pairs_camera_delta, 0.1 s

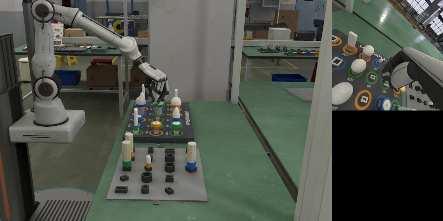R -51 -58 1776, -2 95 30, 99 6 -13, 7, tips 21 51 175, 34 79 178, 9 81 177, -14 60 79, -31 59 73. Base. Camera 662, 1 -95 -32

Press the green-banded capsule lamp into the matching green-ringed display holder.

position x=+3 y=+24 z=+30 rotation rx=+1.0 ry=-1.9 rz=-0.7 grip=-7 thumb thumb_x=+1 thumb_y=+13 thumb_z=-4 index index_x=-2 index_y=-7 index_z=-3 middle middle_x=+0 middle_y=-6 middle_z=-2 ring ring_x=+0 ring_y=+0 ring_z=+0 little little_x=+1 little_y=+0 little_z=+1 | base forward=+0 left=+0 turn_left=+0.0
